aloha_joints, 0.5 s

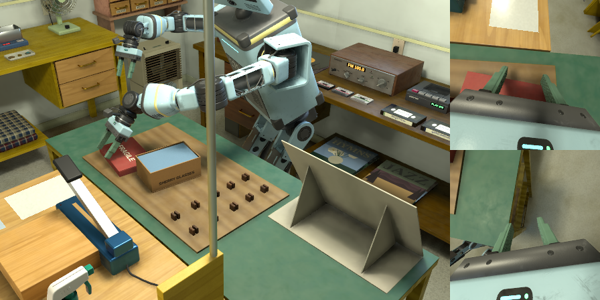R joints 85 68 -56 108 -95 70 -5, 532 -325 131, 38 33 -87, 66 -75 0, 50. L joints 111 22 -105 72 -130 59 78, 722 167 60, 66 12 -75, 18 -98 0, 70. Torso joints 435. Base. Camera 874 1667 966, -33 -78 -53, -92 39 0
[1.933, 0.386, -1.828, 1.262, -2.272, 1.027, 1.370, 0.63, 1.476, 1.184, -0.977, 1.891, -1.665, 1.221, -0.084, 0.45, 0.435, 0.000, 0.000, 0.000]

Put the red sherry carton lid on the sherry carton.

[1.880, 0.379, -1.836, 1.248, -2.321, 0.980, 1.379, 0.63, 1.476, 1.184, -0.977, 1.890, -1.665, 1.221, -0.084, 0.45, 0.435, 0.000, 0.000, 0.000]
